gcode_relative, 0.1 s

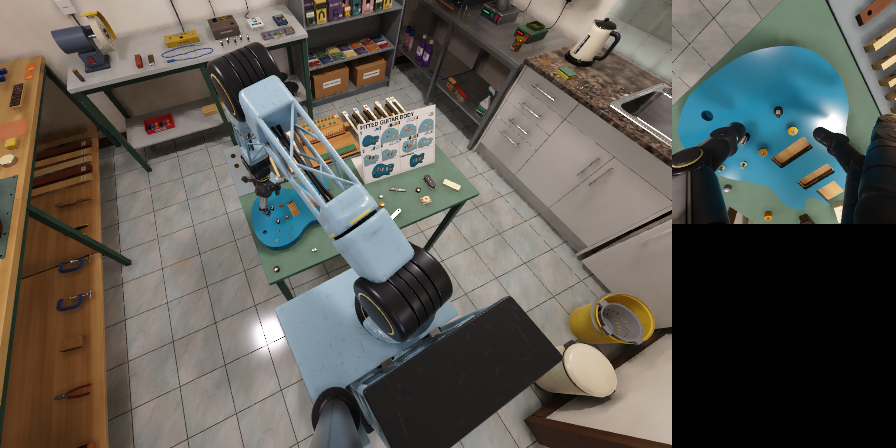R 745 98 108, 3 -3 -100, 72 -69 5, 92, tips 0 -64 176, 30 121 161, 0 51 178, -30 124 157. Camera -2 172 1118, 43 -23 -87, -48 -88 0

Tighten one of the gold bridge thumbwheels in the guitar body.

G91 G1 X-0.4 Y-1.3 Z0.1 A0.1 B-0.2 C10.2 S72.9
M100 (thumb) 0.0 2.6 0.0
M100 (middle) 0.0 -3.5 0.3
